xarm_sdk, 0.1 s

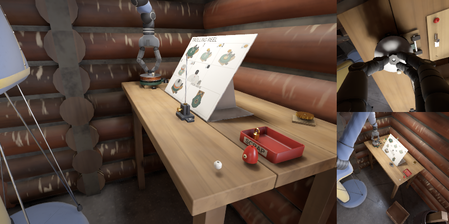R 710 212 942, -1 0 -100, 91 -41 0, 17, tips 0 -20 175, 15 19 177, -15 19 177. Base. Camera 404 -792 1083, 36 86 -36, 92 -38 0
arm.set_servo_cartesian([709.6, 212.2, 942.0, -179.7, 0.3, 65.6])
arm.set_gripper_position(95)
arm.move_thumb(0.0, -20.3, 175.2)
arm.move_index(15.2, 19.3, 177.3)
arm.move_middle(-15.2, 19.2, 177.1)
base.move(0.0, 0.0, 0.0)

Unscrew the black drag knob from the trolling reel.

arm.set_servo_cartesian([709.2, 212.1, 941.7, -179.6, 0.3, 65.5])
arm.set_gripper_position(99)
arm.move_thumb(0.0, -22.0, 175.3)
arm.move_index(15.2, 20.5, 177.4)
arm.move_middle(-15.2, 20.8, 177.1)
base.move(0.1, 0.0, 0.0)
